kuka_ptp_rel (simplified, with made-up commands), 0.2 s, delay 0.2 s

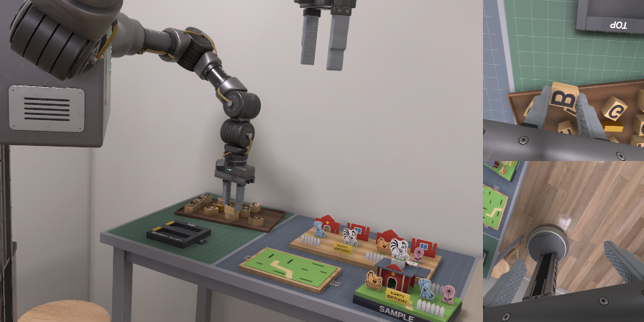R joints -30 143 53 109 -80 44 151, 449 -316 519, 0 0 -100, 0 -100 0, 110. L joints 87 46 -123 99 -55 -8 1, 471 367 71, 1 1 -100, -63 77 0, 35. Torso joints 880. Base. Camera 174 -1099 548, 20 95 -23, 98 -19 7

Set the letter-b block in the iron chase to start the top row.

R: PTP_REL {A1 -0.09, A2 -0.07, A3 0.01, A4 0.11, A5 0.08, A6 -0.12, A7 0.11}
L: PTP_REL {A1 -1.21, A2 -0.29, A3 0.19, A4 6.67, A5 -1.16, A6 -4.98, A7 -16.04}
L: GRIP(24.7)
SET_torso({t1 0.9})
